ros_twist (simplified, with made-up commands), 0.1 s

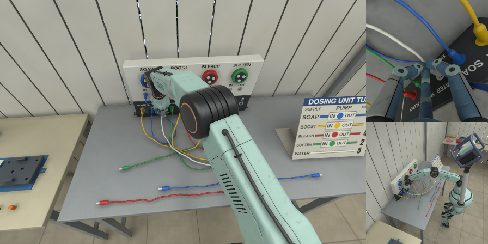R 657 247 65, 21 -1 -98, 96 17 21, 0, tips 0 -9 147, 10 0 146, -5 -1 146. Base. Head -6 49. Camera 47 202 676, 66 -7 -75, -10 -99 0

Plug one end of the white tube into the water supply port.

twist: {linear: {x: 0.008, y: -0.001, z: 0.001}, angular: {x: 0.00, y: 0.00, z: 0.00}}
gripper: {position: 0.028}
thumb: {thumb_x: 0.000, thumb_y: 0.000, thumb_z: 0.000}
index: {index_x: 0.000, index_y: 0.000, index_z: 0.000}
middle: {middle_x: 0.000, middle_y: 0.000, middle_z: 0.000}
cmd_vel: {linear: {x: 0.000, y: 0.000}, angular: {z: 0.00}}
head: {pan: 0.00, tilt: 0.00}
